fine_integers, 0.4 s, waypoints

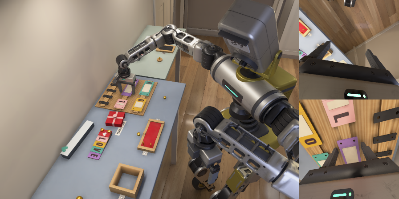R 382 -528 27, 0 0 -100, 76 -65 0, 70. L 358 187 268, 0 0 -100, 0 100 0, 110. Base. Camera 641 518 952, -26 -68 -68, -92 40 -5
38197,-52758,2709,-28528,-13145,35,7000,35768,18681,26844,8,-31415,8,11000,0,0,0

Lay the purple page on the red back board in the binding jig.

38196,-52753,2701,-28531,-13144,25,4981,35769,18682,26841,9,-31414,8,11000,-18,0,0
